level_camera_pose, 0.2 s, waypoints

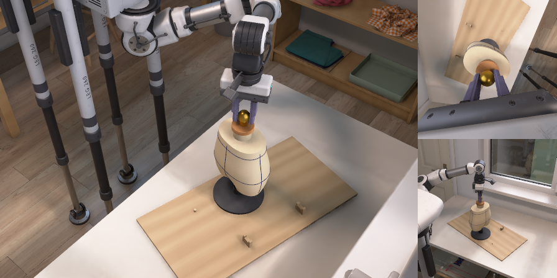R 85 814 877, 0 100 0, -97 0 26, 29. Base. Camera 1121, 0 71 70, 100 0 0
R521704469500600500403500526029 B500500500

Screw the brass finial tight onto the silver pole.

R521703469499600500428499569024
